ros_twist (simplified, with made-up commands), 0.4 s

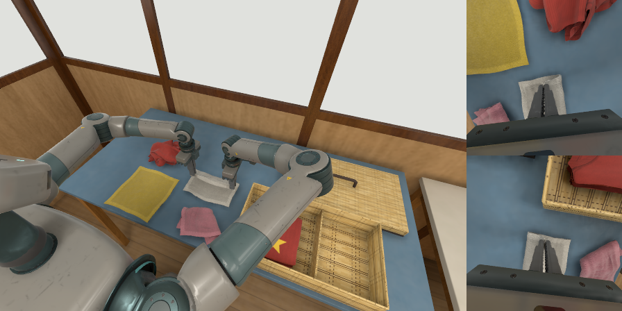R 606 -149 842, 1 0 -100, -100 -4 -1, 5. L 604 64 843, 0 0 -100, 100 -4 0, 3. Base. Camera 63 -366 1658, 64 26 -72, 38 -93 1

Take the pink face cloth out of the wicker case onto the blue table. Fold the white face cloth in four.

right_twist: {linear: {x: -0.068, y: -0.001, z: -0.046}, angular: {x: 0.00, y: 0.00, z: 0.00}}
right_gripper: {position: 0.007}
left_twist: {linear: {x: -0.067, y: 0.001, z: -0.043}, angular: {x: 0.00, y: 0.00, z: 0.00}}
left_gripper: {position: 0.000}
cmd_vel: {linear: {x: 0.000, y: 0.000}, angular: {z: 0.000}}
